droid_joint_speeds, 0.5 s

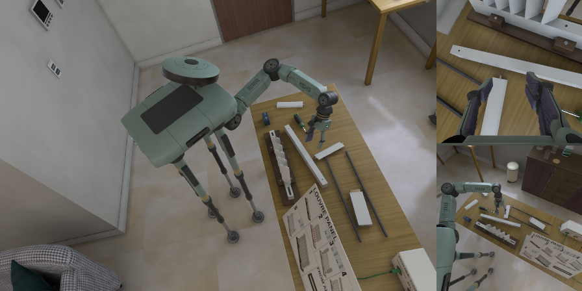R joints -7 102 88 101 50 82 93, 474 -376 895, -46 -9 -88, 6 99 -13, 64. Torso joints 615. Base. Camera -185 -949 2170, 18 59 -79, 77 -58 -26

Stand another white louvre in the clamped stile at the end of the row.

[0.39, 0.21, 0.19, -0.10, 0.63, 0.02, -0.02, 0.47, 0.000, 0.000, 0.000, 0.000]
